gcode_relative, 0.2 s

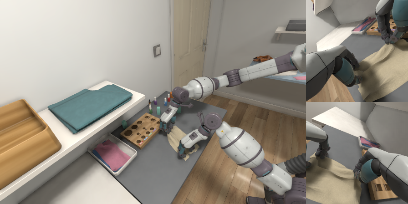R 777 -54 55, -4 6 -100, 71 71 2, 0, tips 21 54 151, 29 68 154, 6 67 153. L 647 59 21, 7 -4 -100, -76 -65 -2, 32, tips 21 -32 153, 30 -85 155, 6 -85 154. Base. Camera 632 606 755, 28 -78 -57, -96 -27 -9

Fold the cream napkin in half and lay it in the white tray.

T2 G91 G1 X0.9 Y-0.1 Z0.2 A0.0 B0.0 C0.0 S29.3
T2 M100 (thumb) 0.2 -3.2 -0.4
T2 M100 (index) 0.0 2.1 0.0
T2 M100 (middle) 0.0 1.1 0.0
